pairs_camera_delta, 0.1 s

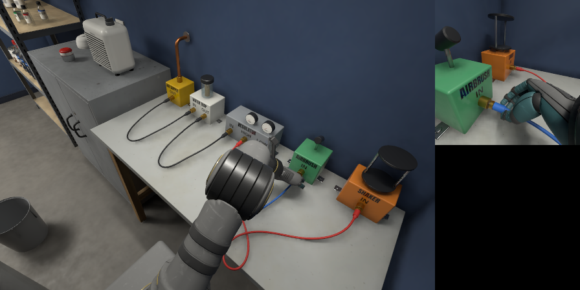R 262 115 767, 40 24 88, 74 48 -47, 5, tips 5 31 104, 18 50 104, 4 49 104. Base. Camera 651, 3 -72 -69

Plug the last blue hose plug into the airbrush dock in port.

position x=+8 y=-7 z=+9 rotation rx=+0.0 ry=+0.0 rz=-0.1 grip=-5 thumb thumb_x=+9 thumb_y=+14 thumb_z=-4 index index_x=+0 index_y=-6 index_z=-2 middle middle_x=+0 middle_y=-5 middle_z=-2 | base forward=+0 left=+0 turn_left=+0.0
